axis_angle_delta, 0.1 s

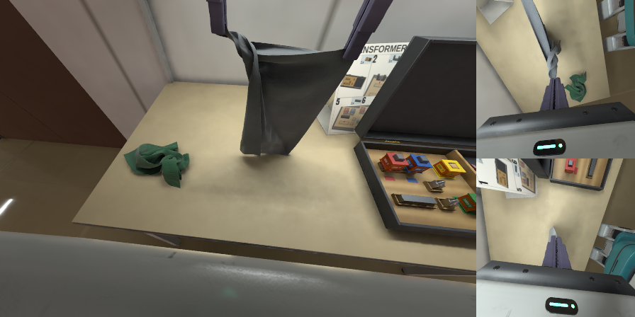R 500 -171 1144, 0 -1 -100, -100 0 0, 2. L 505 79 1175, 5 1 -100, -98 21 -5, 2. Base. Head 6 54. Camera 142 7 1268, 58 6 -81, 10 -100 0

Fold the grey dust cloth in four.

right position: -1.2 0.0 -1.6; rotation: 0.29 0.83 -0.48 0.2; gripper: 0.0
left position: -1.0 0.0 -1.4; rotation: 0.02 -0.16 -0.99 6.1; gripper: 0.0
base: 0.0 0.0 0.0
